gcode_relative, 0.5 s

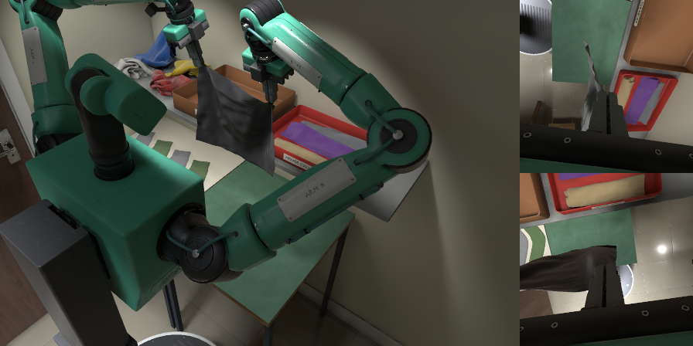R 437 -115 1474, 24 1 -97, 0 -100 -1, 2. L 437 128 1490, 23 -11 -97, 97 3 23, 2. Base. Camera -263 -590 1960, 61 44 -66, 60 -80 3

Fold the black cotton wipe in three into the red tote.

T1 G91 G1 X0.3 Y-0.5 Z45.0 A0.0 B0.0 C0.0 S0.0
T2 G91 G1 X0.4 Y-0.4 Z44.7 A0.0 B0.0 C0.0 S0.0
